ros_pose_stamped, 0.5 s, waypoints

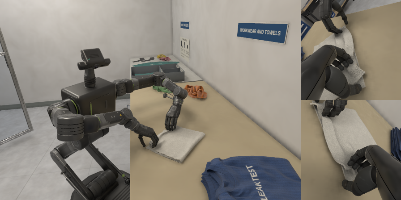R 443 30 820, 4 3 -100, 78 63 5, 35, tips 15 22 124, 21 73 125, 4 72 125, -13 70 122, -28 72 109. L 453 256 821, 1 -7 -100, -5 100 -7, 52, tips 15 -13 124, 20 -80 125, 4 -79 124, -13 -77 122, -28 -78 110. Base. Camera 1021 -703 1458, -55 74 -37, 82 58 -6
right_pose: {position: {x: 0.4428, y: 0.0301, z: 0.8196}, orientation: {x: 0.432, y: 0.902, z: 0.024, w: 0.012}}
right_gripper: {position: 0.0353}
right_thumb: {thumb_x: 0.0148, thumb_y: 0.0224, thumb_z: 0.1243}
right_index: {index_x: 0.0207, index_y: 0.0733, index_z: 0.1246}
right_middle: {middle_x: 0.0042, middle_y: 0.0720, middle_z: 0.1247}
right_ring: {ring_x: -0.0126, ring_y: 0.0695, ring_z: 0.1216}
right_little: {little_x: -0.0280, little_y: 0.0722, little_z: 0.1094}
left_pose: {position: {x: 0.4528, y: 0.2557, z: 0.8209}, orientation: {x: -0.026, y: 0.999, z: -0.036, w: 0.003}}
left_gripper: {position: 0.0521}
left_thumb: {thumb_x: 0.0149, thumb_y: -0.0125, thumb_z: 0.1243}
left_index: {index_x: 0.0205, index_y: -0.0802, index_z: 0.1246}
left_middle: {middle_x: 0.0040, middle_y: -0.0791, middle_z: 0.1242}
left_ring: {ring_x: -0.0129, ring_y: -0.0773, ring_z: 0.1221}
left_little: {little_x: -0.0284, little_y: -0.0783, little_z: 0.1100}
base: {forward: 0.0000, left: 0.0000, turn_left: 0.000}

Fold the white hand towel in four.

right_pose: {position: {x: 0.4372, y: 0.0255, z: 0.8188}, orientation: {x: 0.431, y: 0.902, z: 0.024, w: 0.012}}
right_gripper: {position: 0.0362}
right_thumb: {thumb_x: 0.0152, thumb_y: 0.0225, thumb_z: 0.1240}
right_index: {index_x: 0.0204, index_y: 0.0714, index_z: 0.1251}
right_middle: {middle_x: 0.0041, middle_y: 0.0751, middle_z: 0.1251}
right_ring: {ring_x: -0.0124, ring_y: 0.0710, ring_z: 0.1219}
right_little: {little_x: -0.0275, little_y: 0.0737, little_z: 0.1090}
left_pose: {position: {x: 0.4514, y: 0.2631, z: 0.8206}, orientation: {x: -0.028, y: 0.999, z: -0.036, w: -0.001}}
left_gripper: {position: 0.0465}
left_thumb: {thumb_x: 0.0148, thumb_y: -0.0141, thumb_z: 0.1241}
left_index: {index_x: 0.0207, index_y: -0.0810, index_z: 0.1247}
left_middle: {middle_x: 0.0038, middle_y: -0.0844, middle_z: 0.1250}
left_ring: {ring_x: -0.0128, ring_y: -0.0791, ring_z: 0.1216}
left_little: {little_x: -0.0272, little_y: -0.0813, little_z: 0.1094}
base: {forward: 0.0006, left: -0.0001, turn_left: -0.001}
